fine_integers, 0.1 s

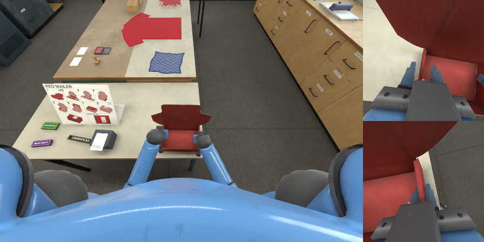R 452 -120 834, 51 -1 -86, -3 -100 0, 13. L 457 124 904, 53 -1 -85, -2 -100 0, 40. Base. Head 0 60. Camera 97 0 1669, 50 0 -87, 0 -100 0
45159,-11992,83447,30240,-384,8236,1341,45672,12382,90437,30163,-361,8711,4032,0,0,0,-12,10487

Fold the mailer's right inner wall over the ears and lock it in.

45039,-11993,82505,30133,-385,8630,1000,45660,12374,90442,30163,-363,8715,4032,-2,10,4,-14,10487
